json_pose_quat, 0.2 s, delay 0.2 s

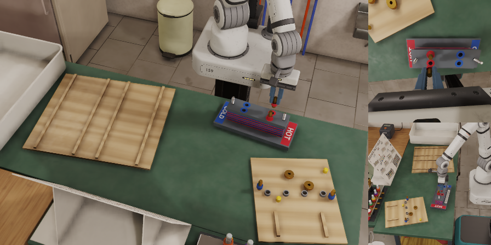R 383 236 146, 1 1 -100, -3 -100 -1, 11. Base. Camera 1456 284 1156, -64 -22 -74, -32 95 0
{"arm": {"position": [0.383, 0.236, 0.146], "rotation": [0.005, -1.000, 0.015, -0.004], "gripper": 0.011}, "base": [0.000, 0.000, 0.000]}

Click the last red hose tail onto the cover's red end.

{"arm": {"position": [0.378, 0.234, 0.119], "rotation": [0.003, -1.000, 0.015, -0.001], "gripper": 0.000}}
